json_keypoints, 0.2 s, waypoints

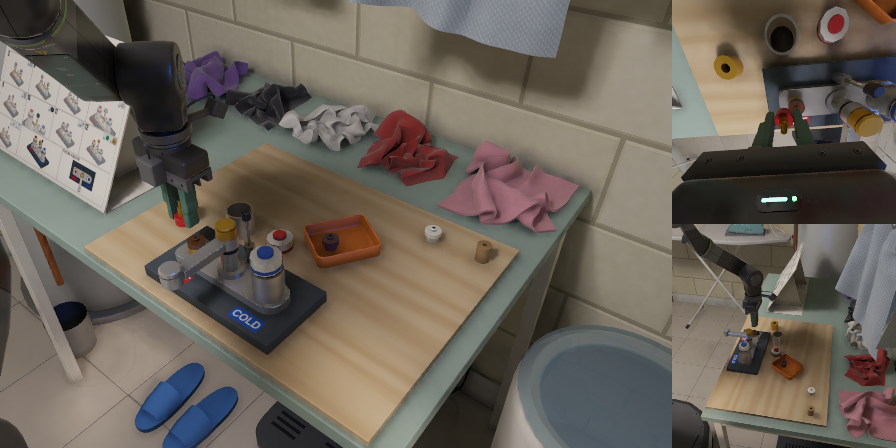R 478 337 108, 0 0 -100, 7 -100 0, 26. Base. Camera 119 -284 619, 59 52 -61, 66 -75 1
{"arm": {"points": [477.1, 337.5, 228.3, 476.1, 360.2, 108.3, 479.2, 314.2, 108.4]}, "base": [0.0, 0.0, 0.000]}

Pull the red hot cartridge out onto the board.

{"arm": {"points": [476.5, 380.9, 206.6, 475.7, 399.8, 86.6, 478.3, 361.6, 86.7]}, "base": [0.2, 0.2, 0.000]}
